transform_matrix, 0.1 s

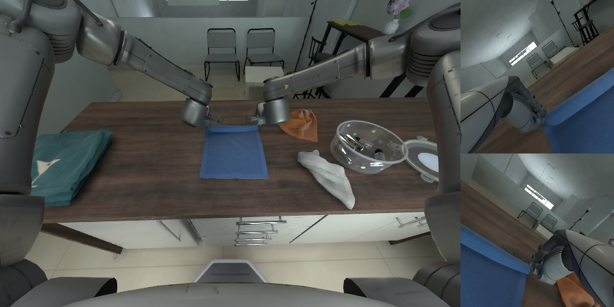R 724 -133 924, 28 1 -96, 96 0 28, 0, tips 19 51 130, 28 56 136, 6 48 132, -11 56 131. L 721 109 922, 28 1 -96, -96 -3 -28, 0, tips 17 -40 134, 25 -51 135, 6 -52 136, -11 -51 132. Base. Head 0 49. Camera 134 0 1379, 66 0 -75, 0 -100 0
right matrix: -0.002 0.961 0.277 0.724 1.000 -0.001 0.008 -0.133 0.008 0.277 -0.961 0.924; gripper: 0.000; thumb: 0.019 0.051 0.130; index: 0.028 0.056 0.136; middle: 0.006 0.048 0.132; ring: -0.011 0.056 0.131
left matrix: 0.032 -0.960 0.279 0.721 -0.999 -0.030 0.009 0.109 0.000 -0.279 -0.960 0.922; gripper: 0.000; thumb: 0.017 -0.040 0.134; index: 0.025 -0.051 0.135; middle: 0.006 -0.052 0.136; ring: -0.011 -0.051 0.132
base: 0.000 0.000 0.000
head: 0.001 0.849

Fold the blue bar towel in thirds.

right matrix: -0.005 0.960 0.279 0.724 1.000 0.004 0.002 -0.134 0.001 0.279 -0.960 0.923; thumb: 0.017 0.043 0.132; index: 0.026 0.055 0.136; middle: 0.007 0.053 0.134
left matrix: 0.032 -0.960 0.278 0.721 -0.999 -0.030 0.010 0.108 -0.001 -0.279 -0.960 0.921; thumb: 0.022 -0.079 0.113; index: 0.018 -0.029 0.123; middle: 0.005 -0.038 0.128; ring: -0.011 -0.052 0.132
head: 0.002 0.849
